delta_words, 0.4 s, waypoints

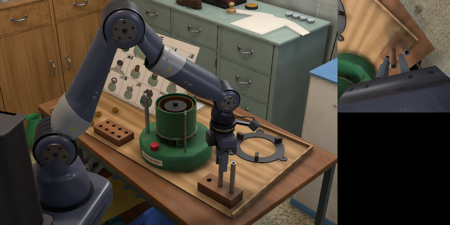R 138 821 1089, 0 100 0, 20 0 -98, 28. Base. Camera 946, -1 51 86, 100 2 0

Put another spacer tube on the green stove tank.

R right 0 tipaway 0 close 28
